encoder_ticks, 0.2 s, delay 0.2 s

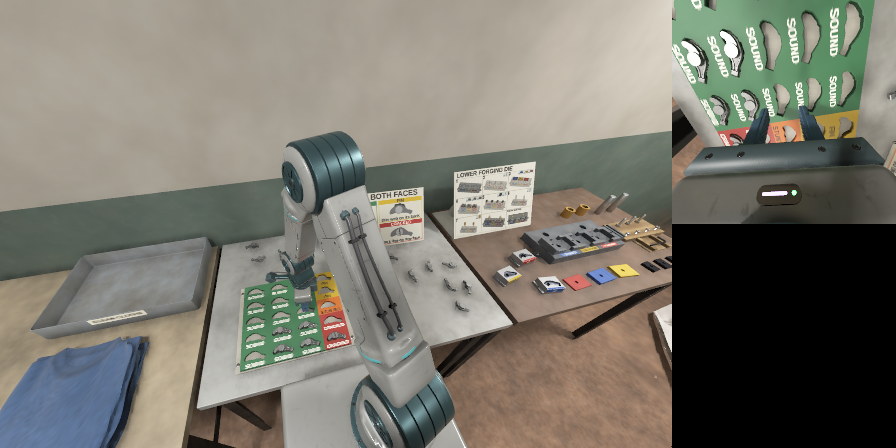R joints -18 34 3 130 -5 16 121, 413 136 67, 0 1 -100, 99 -10 0, 42. Torso joints 571. Base. Camera 4 131 787, 71 -18 -68, -24 -97 0
1840,2432,2080,3527,1996,2229,3424,42,571,0,0,2048

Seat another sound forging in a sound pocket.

1993,2447,2084,3473,1993,2269,3317,42,571,0,0,2048
